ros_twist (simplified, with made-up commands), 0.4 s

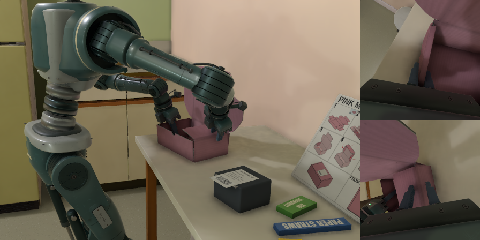R 464 -161 872, 35 51 -79, 4 -85 -53, 30. L 435 80 810, 37 2 -93, 5 -100 0, 8. Base. Camera -373 -1259 1320, 51 82 -28, 85 -53 1

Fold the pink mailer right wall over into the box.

right_twist: {linear: {x: 0.008, y: 0.016, z: -0.009}, angular: {x: -0.17, y: -0.02, z: 0.01}}
right_gripper: {position: 0.026}
left_twist: {linear: {x: 0.000, y: 0.000, z: 0.000}, angular: {x: 0.00, y: 0.00, z: 0.00}}
left_gripper: {position: 0.004}
cmd_vel: {linear: {x: 0.000, y: 0.000}, angular: {z: 0.000}}
